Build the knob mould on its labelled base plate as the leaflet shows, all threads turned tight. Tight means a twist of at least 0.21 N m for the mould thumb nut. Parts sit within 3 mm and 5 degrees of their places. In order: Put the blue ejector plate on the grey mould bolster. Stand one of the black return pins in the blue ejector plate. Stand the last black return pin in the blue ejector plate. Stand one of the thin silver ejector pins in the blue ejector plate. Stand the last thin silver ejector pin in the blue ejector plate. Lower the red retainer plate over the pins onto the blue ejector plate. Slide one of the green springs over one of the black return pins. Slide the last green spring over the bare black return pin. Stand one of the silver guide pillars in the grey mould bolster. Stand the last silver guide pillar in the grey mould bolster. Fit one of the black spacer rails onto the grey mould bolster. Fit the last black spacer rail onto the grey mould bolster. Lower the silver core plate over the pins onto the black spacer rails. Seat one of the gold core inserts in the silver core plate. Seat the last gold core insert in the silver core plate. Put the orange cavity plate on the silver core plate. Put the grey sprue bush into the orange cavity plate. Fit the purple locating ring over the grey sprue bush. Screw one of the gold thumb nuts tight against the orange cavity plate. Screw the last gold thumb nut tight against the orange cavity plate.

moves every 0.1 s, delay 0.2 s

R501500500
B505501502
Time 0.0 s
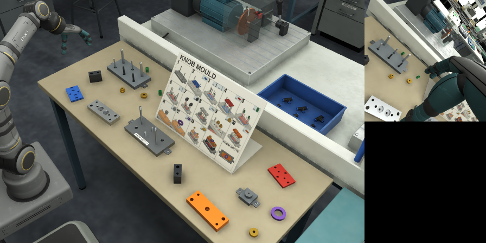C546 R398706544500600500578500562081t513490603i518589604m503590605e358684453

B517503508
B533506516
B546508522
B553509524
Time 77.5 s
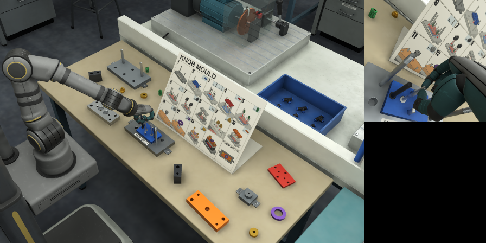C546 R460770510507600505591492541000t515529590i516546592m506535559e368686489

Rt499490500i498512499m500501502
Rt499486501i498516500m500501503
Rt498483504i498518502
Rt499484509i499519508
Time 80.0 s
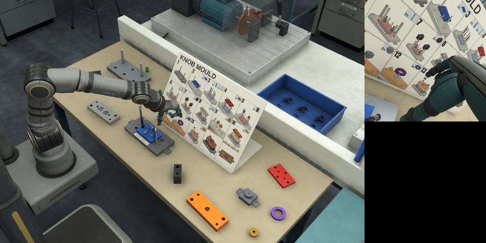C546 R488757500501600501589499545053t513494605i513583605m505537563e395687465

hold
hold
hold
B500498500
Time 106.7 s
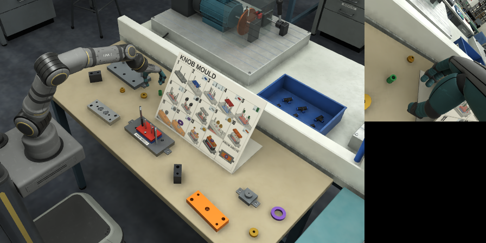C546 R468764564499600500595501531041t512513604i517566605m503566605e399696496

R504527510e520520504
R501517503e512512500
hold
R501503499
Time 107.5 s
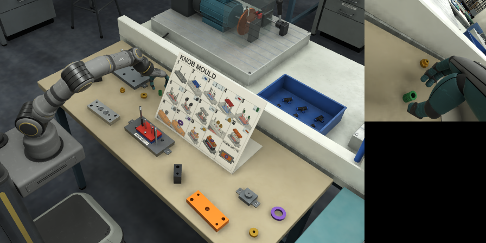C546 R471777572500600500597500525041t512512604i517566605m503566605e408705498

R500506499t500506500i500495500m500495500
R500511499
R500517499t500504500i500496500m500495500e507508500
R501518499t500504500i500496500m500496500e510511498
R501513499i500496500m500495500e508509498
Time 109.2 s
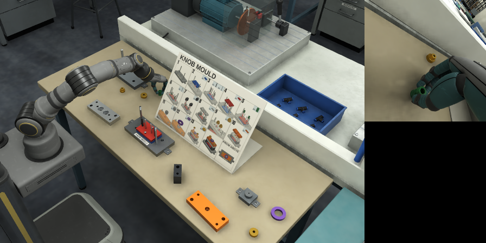C546 R471784571500600500597500525011t513526605i518551605m503547606e411708498

Rt500508498i500496499m500499499
Ri499495498m500498499
hold
hold
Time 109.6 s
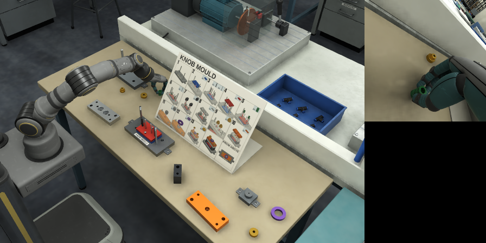C546 R471784571500600500597500525009t513528604i518551605m503548605e411708498

R498488497500501500500t501507498
R495476492
R487467483500502500500
R479466474
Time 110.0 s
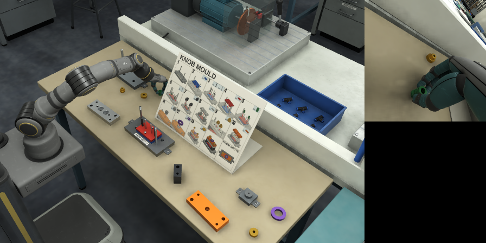C546 R471783571500600500597500525009t512528604i517550605m503547605e411708498

R478468466500502500500
R482470459499503501500t500509497i500494498
R489473453499504501500t501510497i500493498m500497499
R494474448499504501500
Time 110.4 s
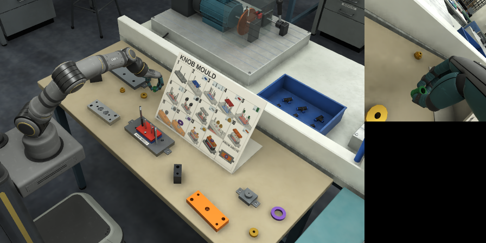C546 R465771563501600501597499523009t513528604i517551605m503547605e402699490

R499476444500504501500
R502478442500504501500
R506482441500504501500
R508484441500504500500e480502468
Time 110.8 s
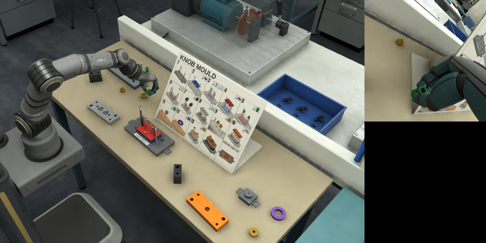C546 R462761542500600500599500517008t513529604i518550605m503547605e384690479

R510487440500504500500e486506466
R512491440499504500500e488509467
R513498442499504500500e491510472
R513505446499504501500e494511477
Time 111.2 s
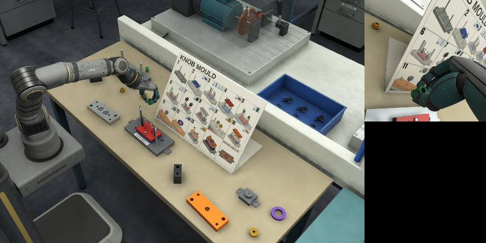C546 R465755521500600501599500512008t513529604i518550605m503547605e377691467

R510514458500504501500e497508484
R506520472
R502519487
R500513495
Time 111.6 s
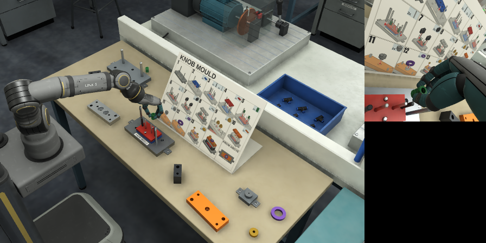C546 R468757504500600500600500508008t513529604i518550605m503547605e376694461

hold
hold
Rt500509497m501496498
R501500501
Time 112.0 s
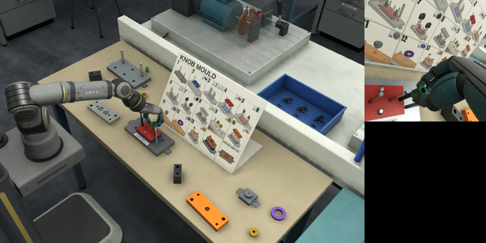C546 R469762500500600500600500507008t513529604i518550605m503547605e376695460

hold
hold
hold
hold
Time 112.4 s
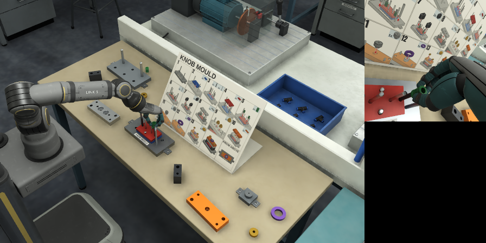C546 R469762500500600500600500507008t513528604i518550605m503547605e376695461

R500500500500500499500
R500501500
R501502501499500498500
R501504501499500499500
R501506501
R500507500
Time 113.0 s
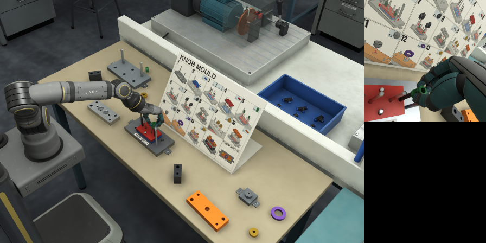C546 R469762500501600500600499507008t513528604i518550605m503547605e376694462

R500507500
R500507500
R501507500
R501507501
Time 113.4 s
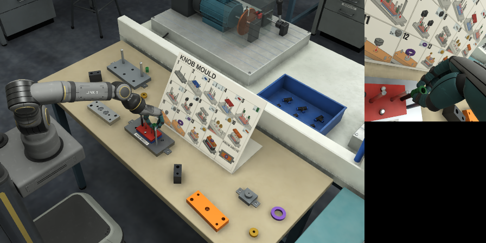C546 R469765500501600500600499507008t513528604i518550605m503547605e376694462

R501506501
R500507500
R500507500
R500507501
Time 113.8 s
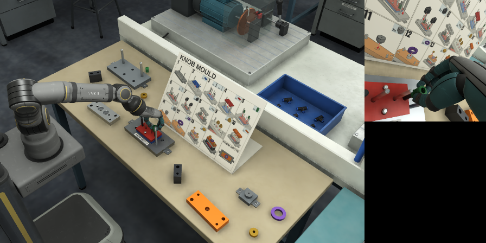C546 R469767500501600499600499507008t513528604i518550605m503547605e377694463

R500506501
R500506500
R501506500
R501507500
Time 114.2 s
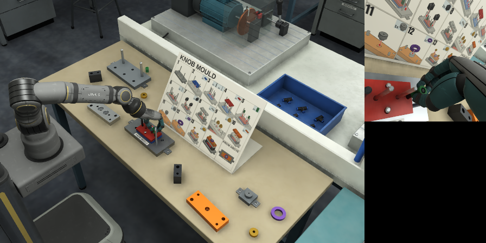C546 R469770500501600500600499507008t513528604i518550605m503547605e378693463

R501507501
R500507500
R500507500
R500506501
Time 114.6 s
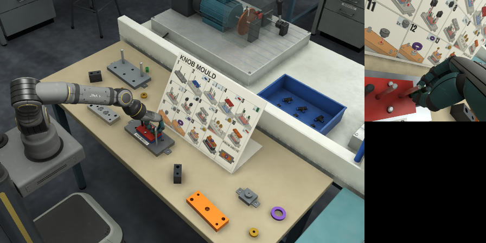C546 R469772500501600500600499507008t513528604i518550605m503547605e379693464

R500504501
R500502500
hold
hold
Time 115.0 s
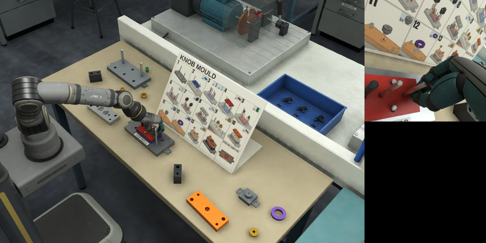C546 R469774500501600500600499507008t513528604i518550605m503547605e379693465

R501500500t499504499i500496499m500498499
R501499500t499500500i500499500m500500501
Rt500499500i500501500m500501500
R500497500t500499500i500502500m500502500
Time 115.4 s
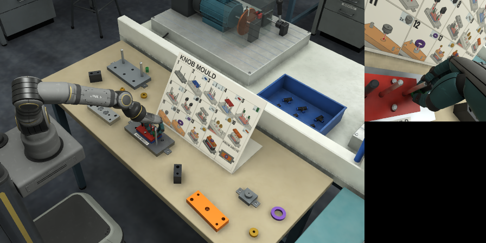C546 R469774500501600500600499507008t513528604i518550605m503547605e379693465

R500490501t500498500i500503500m500503500
R500481501t500497500i500503500m500503500
R498467503t500494500i500506500m500508500e489501491
R494457507t500496500i500504500e485501490
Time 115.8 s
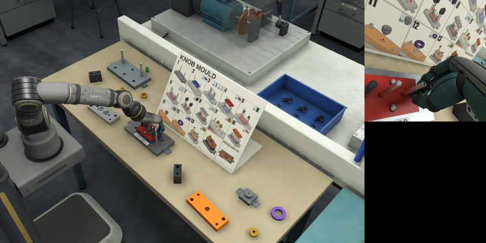C546 R469773500501600499600499507012t513526604i518552605m503549605e379693465

R486452517
R477454527500500501500
R469462536
R465472540e486496503
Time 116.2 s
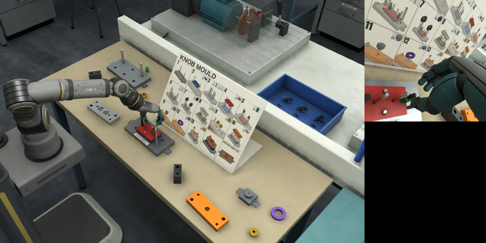C546 R466757504502600500600498507023t512522604i518557605m503557605e372692462

R468484537
R474492530
R485498519
hold
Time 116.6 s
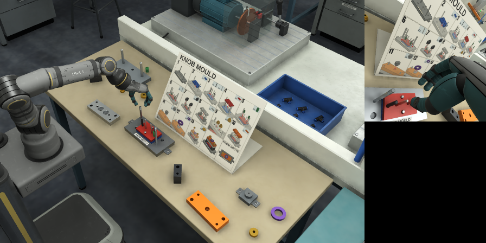C546 R454747517501600499600499507023t512521604i518557605m503557605e367691464

R499500502501500501500
hold
hold
hold
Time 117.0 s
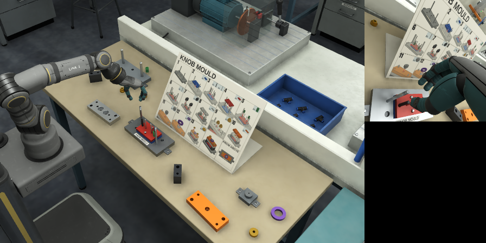C546 R451747520501600500600499507023t512521604i518557605m503557605e367691464

R501500501e494494510
Re487490520
Re482488527
Re483490527
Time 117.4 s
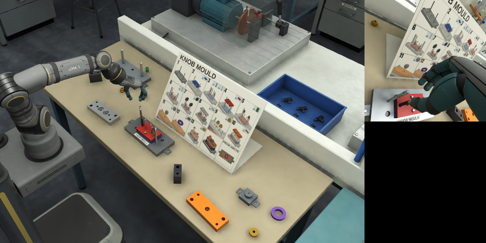C546 R451747520500600500600500507023t512521604i518557605m503557605e365689467

Re485491525
Re488493523
Re489495521
Re490496520
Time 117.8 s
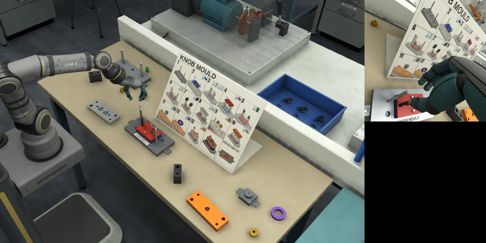C546 R451747520500600500600500507023t512521604i518557605m503557605e359686476

Re492497518
hold
hold
hold
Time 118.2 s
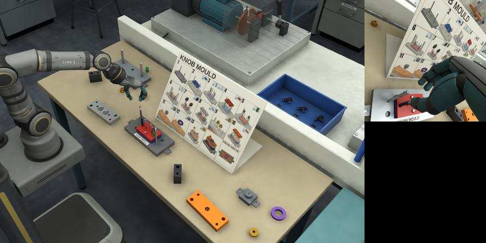C546 R451747520500600500600500507023t512521604i518557605m503557605e356684482

hold
R499496510t500495500i499505500m500505500
R497493522t500491500i499509500m500509500
R492494538
R488499550i500505500
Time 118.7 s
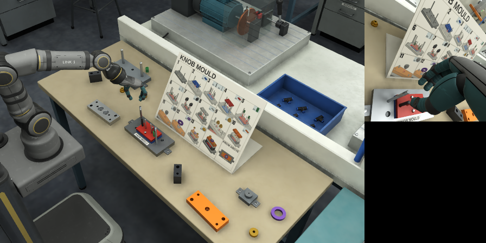C546 R451747521500600500600500507025t512521604i518558605m503558605e356684483

R486504558
R487507561
R490510561
R493512561
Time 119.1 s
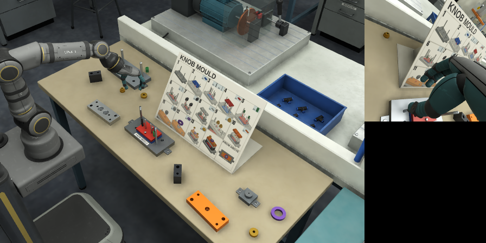C546 R447746537500600500600500507040t512513604i517566605m503566605e359684488

R496513562
R499514562
R502516561
R506517560
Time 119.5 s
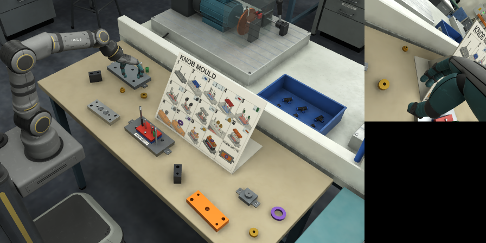C546 R444750563500600500600500507041t512513604i518566605m503566605e368685503

R509519559
R511520558
R513522557
R515524556
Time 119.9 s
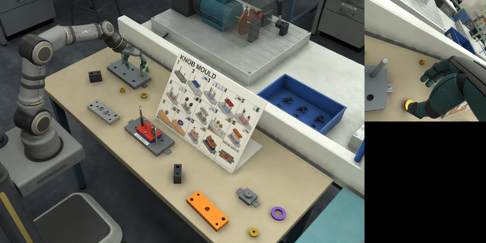C546 R446757585500600500600500507041t512513604i518566605m503566605e377692520

R518528553
R518531548
R514531537
R509529524
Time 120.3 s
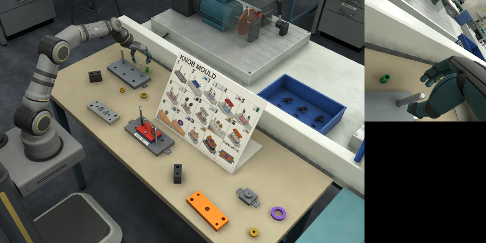C546 R451766605500600499600500507041t512513604i518566605m503566605e385707537

R504522511
R502514504
R501506500
hold
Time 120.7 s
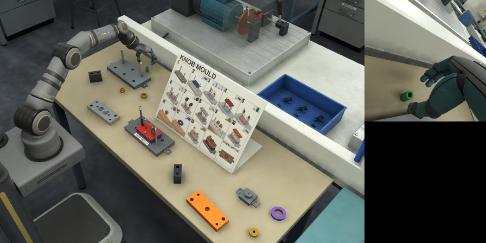C546 R453776614500600500600500507041t512513604i518566605m503566605e388716543

hold
hold
hold
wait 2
R501499499
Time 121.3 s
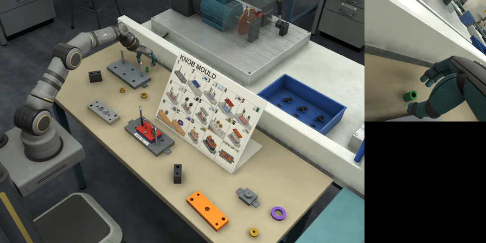C546 R454777613500600500600500507041t512513604i518566605m503566605e388716543

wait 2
R501505499t500505500i500495500m500495500
R501510499
R501517499t500505500i500495500m500495500
R500518499t500504500i500494500m500495500
R500514499t500504500i500494500m500495500
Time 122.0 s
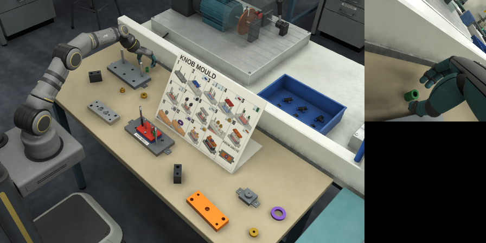C546 R454779613500600500600500507033t512516604i518562605m503562605e388716543

Rt500504500i500494500m500495500
Rt500504500i500494500m500495500
Rt500504500i500494500m500495500
Rt500504500i500494500m500495500
